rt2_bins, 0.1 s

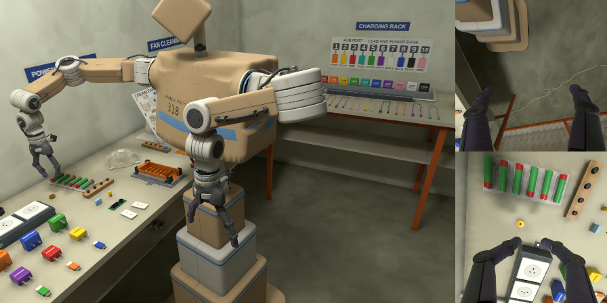R 384 -521 968, -1 0 -100, -42 91 1, 32, tips 0 -25 146, 0 24 147. L 314 277 1049, 1 0 -100, 0 100 0, 126, tips 0 75 146, 0 -74 147. Base. Camera 758 714 1587, -68 -57 -46, -63 78 -4

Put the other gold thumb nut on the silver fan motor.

0 128 122 118 128 128 116 189 128 128 128 128 128 128 128 128 128 128 128 128 0 128 128 128 128 128 128 128 128 128
